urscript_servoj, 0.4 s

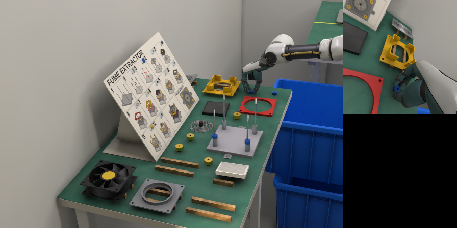R joints 15 43 51 40 -38 6, 421 -656 16, 0 0 -100, 86 -50 0, 8, tips 15 34 125, 24 57 126, 6 57 126, -10 40 63, -21 39 56. Torso joints 438. Base. Camera 483 1024 893, 13 -85 -50, -99 -12 -6
servoj([0.2592, 0.7568, 0.8833, 0.6907, -0.6676, 0.0978])
rq_move(233)
set_thumb([0.015, 0.034, 0.125])
set_index([0.024, 0.057, 0.126])
set_middle([0.006, 0.057, 0.126])
set_ring([-0.010, 0.040, 0.063])
set_little([-0.021, 0.039, 0.056])
set_torso([0.438])
set_base([0.000, 0.000, 0.0000])

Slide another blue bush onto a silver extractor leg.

servoj([0.2088, 0.7942, 0.9835, 0.6856, -0.7119, 0.1694])
rq_move(255)
set_thumb([0.016, 0.046, 0.121])
set_index([0.022, 0.051, 0.123])
set_middle([0.005, 0.050, 0.123])
set_ring([-0.010, 0.040, 0.059])
set_little([-0.021, 0.039, 0.053])
